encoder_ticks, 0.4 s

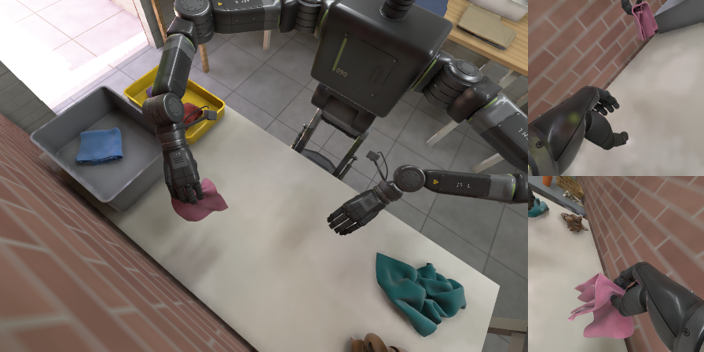R joints 90 43 -94 76 119 -40 -36, 602 -151 246, 14 22 -97, 55 80 26, 6, tips 12 42 122, 21 63 126, 4 63 126, -13 59 123, -27 57 109. L joints 96 72 -125 138 13 -44 80, 377 202 152, 22 -10 -97, -90 37 -24, 49, tips 15 -15 124, 21 -79 125, 4 -80 126, -13 -79 121, -27 -82 109. Torso joints 351. Base. Camera 719 106 892, -38 -20 -90, -60 80 7
3074,2540,983,2917,3402,1591,1634,6,12,42,122,21,63,126,4,63,126,-13,59,123,-27,57,109,3138,2867,626,3619,2192,1547,2961,49,15,-15,124,21,-79,125,4,-80,126,-13,-79,121,-27,-82,109,351,0,0,2048

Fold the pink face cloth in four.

3156,2559,847,2980,3261,1722,1904,0,19,69,108,20,43,118,4,51,121,-13,56,122,-27,57,109,3143,2869,626,3621,2200,1546,2956,50,15,-15,124,21,-79,125,4,-80,126,-13,-79,122,-27,-81,109,348,0,0,2048
